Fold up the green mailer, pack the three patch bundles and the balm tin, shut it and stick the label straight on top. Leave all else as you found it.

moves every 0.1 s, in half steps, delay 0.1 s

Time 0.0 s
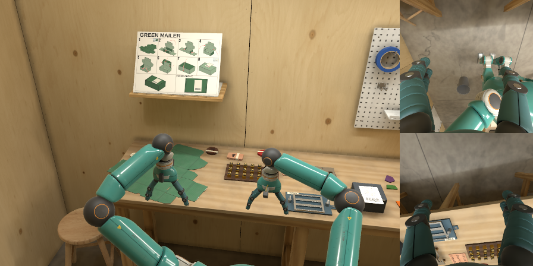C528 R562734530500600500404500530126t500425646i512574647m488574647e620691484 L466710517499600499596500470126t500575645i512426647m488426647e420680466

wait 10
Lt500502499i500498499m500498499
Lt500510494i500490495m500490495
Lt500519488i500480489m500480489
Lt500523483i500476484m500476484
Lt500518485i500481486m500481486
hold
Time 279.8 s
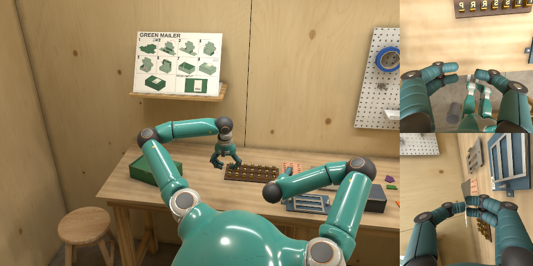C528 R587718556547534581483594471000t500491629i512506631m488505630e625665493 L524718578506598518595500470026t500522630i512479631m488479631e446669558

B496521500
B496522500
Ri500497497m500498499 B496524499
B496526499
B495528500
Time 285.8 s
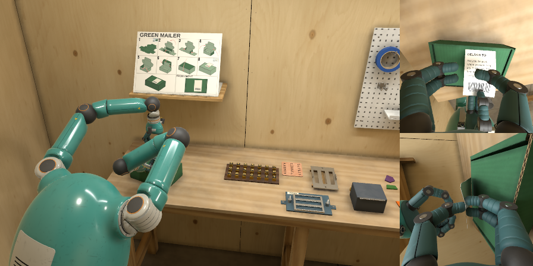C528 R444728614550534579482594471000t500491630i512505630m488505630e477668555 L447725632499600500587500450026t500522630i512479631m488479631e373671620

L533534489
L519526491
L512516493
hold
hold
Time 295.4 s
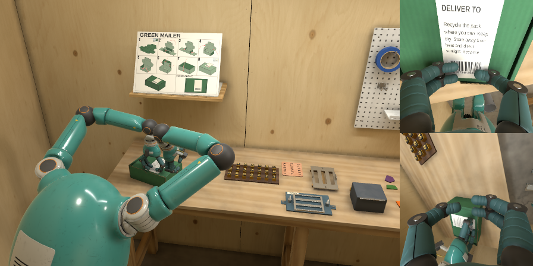C528 R473717583521590537455543422017t500483629i512516631m488516631e516661511 L441742610498600502586502450026t500522629i512479631m488479631e369673622

Lt500502501
Lm500501500
L497512497i500496503
L497504497
L496494499498500501500
L498474501498500499500t500501501e493484496
L494456505499500498500t500499500i500498501e485474493
L483448509499498496500t500499499i500502498
R500502500 L468452517501494496500i500503497
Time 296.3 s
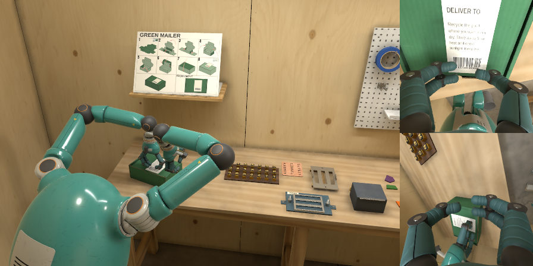C528 R473717583521590537455543422017t500483629i512516631m488516631e516661511 L440735611499600501586501450028t500523630i512476633m488479631e365669621

L446460525506492495500
L427468534507490496500
L415472539509488497500
L414474541509488497500
L414476541509488497500e408496487
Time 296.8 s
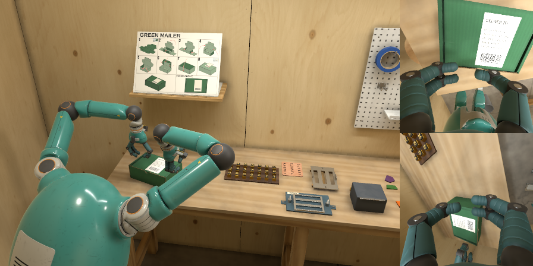C528 R473718583521590537455543422017t500483629i512516631m488516631e516661511 L422725620503600508591500458026t500522629i512478631m488479631e343666621

L415476539509488497500e410496481
L417476538509488497500
L425478534509490497500
L446484525507492498500
L468490515504496499500
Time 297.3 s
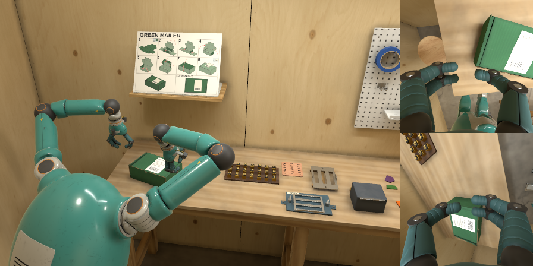C528 R473718583521590537455543422017t500483629i512516631m488516631e516661510 L400719630506598517595499468026t500522629i512478631m488479631e321668616

L485496508
hold
hold
hold
hold
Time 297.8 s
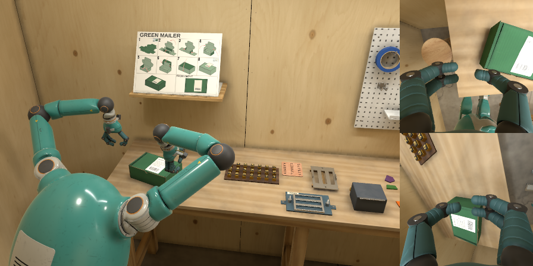C528 R473718583521590537455543422017t500483629i512516631m488516631e516661511 L397718631506598518595500468026t500522629i512478631m488479631e319668615

hold
hold
hold
hold
hold
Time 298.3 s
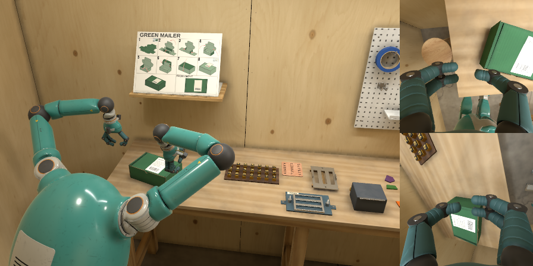C528 R473718583521590537455543422017t500483629i512516631m488516631e516661511 L397718631506598518595500468026t500522629i512478631m488479631e319668615

done
